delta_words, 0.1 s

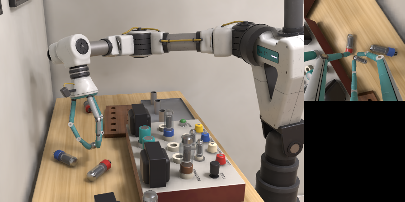R -177 495 986, 19 95 -26, -55 32 77, 25, tips 0 -23 200, 15 8 201, -15 8 201. Base. Camera 570, 0 34 94, 100 1 0

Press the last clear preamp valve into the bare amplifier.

R right 18 down 2 away 22 tipnear 22 cw 11 tipright 13 close 15t500500500i497499499m503500499
